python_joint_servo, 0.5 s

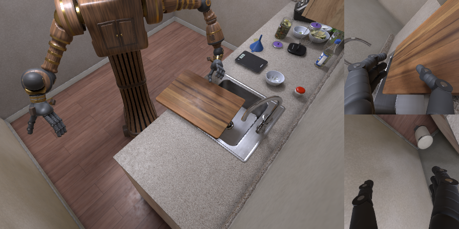R joints 23 39 115 28 -102 -61, 598 -430 312, 56 -18 -81, 31 95 0, 126, tips 0 -75 145, 23 74 147, 0 74 147, -23 74 147. L joints -56 70 77 28 62 63, 339 562 105, 86 -48 -19, -42 -43 -80, 65, tips 0 42 145, 23 -41 147, 0 -41 147, -23 -42 147. Torso joints 935. Camera 1184 12 1098, -53 15 -83, 29 96 -1
right.servo_j([0.407, 0.679, 2.012, 0.495, -1.772, -1.071])
right.gripper.move(0.126)
right.move_thumb(0.000, -0.075, 0.145)
right.move_index(0.023, 0.074, 0.147)
right.move_middle(0.000, 0.074, 0.147)
right.move_ring(-0.023, 0.074, 0.147)
left.servo_j([-0.982, 1.227, 1.350, 0.483, 1.075, 1.108])
left.gripper.move(0.065)
left.move_thumb(0.000, 0.042, 0.145)
left.move_index(0.023, -0.041, 0.147)
left.move_middle(0.000, -0.041, 0.147)
left.move_ring(-0.023, -0.042, 0.147)
torso.move(0.935)

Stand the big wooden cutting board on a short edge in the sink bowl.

left.servo_j([-0.918, 1.053, 1.110, 0.146, 1.429, 0.896])
left.gripper.move(0.066)
left.move_thumb(0.000, 0.043, 0.145)
left.move_index(0.023, -0.042, 0.147)
left.move_middle(0.000, -0.042, 0.147)
left.move_ring(-0.023, -0.041, 0.147)
